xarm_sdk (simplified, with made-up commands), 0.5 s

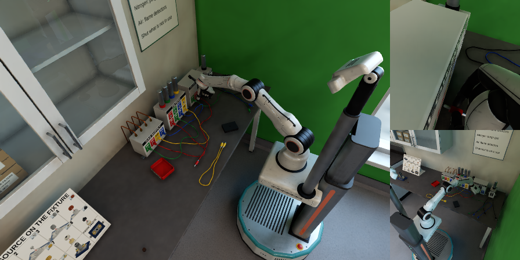R 841 -288 869, 35 17 -92, -9 -97 -21, 0, tips 20 53 154, 26 80 157, 9 64 89, -14 61 79, -32 60 71. Base. Camera 70 903 2049, 39 -55 -73, -86 -51 -7
arm.set_servo_cartesian([840.6, -288.2, 868.7, -166.9, -19.1, -9.6])
arm.set_gripper_position(0)
arm.move_thumb(19.8, 53.0, 153.5)
arm.move_index(25.8, 80.3, 156.5)
arm.move_middle(9.3, 64.2, 88.7)
arm.move_ring(-14.5, 61.2, 78.7)
arm.move_little(-31.8, 59.7, 71.3)
base.move(0.0, 0.0, 0.0)

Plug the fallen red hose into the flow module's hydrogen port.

arm.set_servo_cartesian([847.3, -287.7, 868.3, -167.1, -19.3, -7.0])
arm.move_thumb(26.2, 68.0, 146.2)
arm.move_index(28.6, 65.9, 147.6)
arm.move_middle(9.3, 64.2, 88.9)
arm.move_ring(-14.7, 61.2, 78.6)
arm.move_little(-31.2, 59.7, 71.4)
base.move(0.2, 0.0, 0.0)
